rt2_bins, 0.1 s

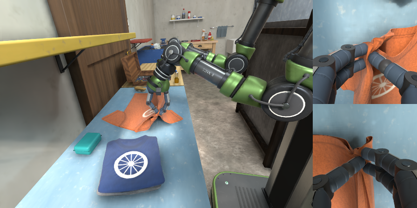R 573 -311 86, 0 0 -100, -99 -14 0, 0, tips 0 -8 144, 12 4 146, -12 3 146. L 525 66 85, -1 0 -100, 99 14 0, 0, tips 0 13 145, 12 -4 147, -12 -4 146. Base. Camera 393 623 389, 23 -87 -43, -97 -22 -6

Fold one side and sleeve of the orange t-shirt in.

0 127 128 132 128 128 128 255 128 128 128 128 128 128 128 128 128 127 128 131 128 128 128 255 128 128 128 128 128 128 128 128 128 128 128 128
